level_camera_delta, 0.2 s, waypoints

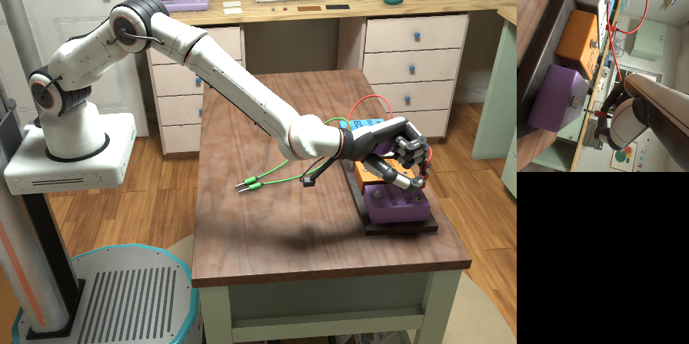R 338 625 858, 79 40 -47, 54 -9 84, 0, tips 24 51 154, 26 79 156, 9 64 89, -14 61 79, -32 59 72. Camera 1605, -2 57 82, 100 3 0

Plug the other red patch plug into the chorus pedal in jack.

R500507500500500500500t503521489i504480487m500500500r500500500l501500500
